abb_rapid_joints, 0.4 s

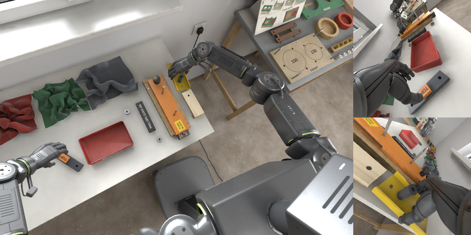R joints 70 15 -86 42 115 -59 -82, 621 -63 40, 9 0 -100, -3 100 0, 64, tips 13 1 105, 18 78 106, 3 78 105, -10 77 102, -23 74 92. L joints 73 86 -99 71 139 -61 -94, 409 529 82, 0 0 -100, -52 85 0, 44, tips 13 -11 104, 18 -68 105, 3 -67 105, -10 -68 102, -23 -70 92. Torso joints 790. Base. Camera 244 231 866, 20 -23 -95, -36 -92 15
T_ROB_R: MoveAbsJ [70.3,15.4,-85.9,41.7,115.1,-58.8,-81.6], vmax, fine, tool0;
T_ROB_R: g_MoveTo 64.2;
T_ROB_R: Set_thumb [13.3,1.4,104.7];
T_ROB_R: Set_index [17.6,78.4,105.8];
T_ROB_R: Set_middle [3.1,78.0,105.1];
T_ROB_R: Set_ring [-10.3,77.3,102.0];
T_ROB_R: Set_little [-22.8,73.6,92.1];
T_ROB_L: MoveAbsJ [72.7,85.5,-98.7,70.8,138.9,-61.0,-94.1], vmax, fine, tool0;
T_ROB_L: g_MoveTo 43.8;
T_ROB_L: Set_thumb [12.7,-11.0,104.3];
T_ROB_L: Set_index [17.7,-67.6,105.2];
T_ROB_L: Set_middle [3.1,-67.2,105.2];
T_ROB_L: Set_ring [-10.2,-67.5,102.2];
T_ROB_L: Set_little [-23.2,-69.6,92.1];
Set_torso [789.7];
Set_base [0.0,0.0,0.0];

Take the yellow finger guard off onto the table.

T_ROB_R: MoveAbsJ [68.0,12.8,-84.9,36.4,115.0,-58.4,-85.5], vmax, fine, tool0;
T_ROB_R: g_MoveTo 49.3;
T_ROB_R: Set_thumb [14.1,35.8,100.7];
T_ROB_R: Set_index [17.3,61.4,105.8];
T_ROB_R: Set_middle [3.2,68.1,104.1];
T_ROB_R: Set_ring [-9.8,71.5,102.1];
T_ROB_R: Set_little [-22.7,74.4,92.2];
T_ROB_L: g_MoveTo 44.0;
T_ROB_L: Set_thumb [12.8,-10.2,104.2];
T_ROB_L: Set_index [17.8,-67.4,105.1];
T_ROB_L: Set_middle [3.1,-67.2,105.1];
T_ROB_L: Set_ring [-10.1,-67.5,102.3];
T_ROB_L: Set_little [-23.2,-69.3,92.0];
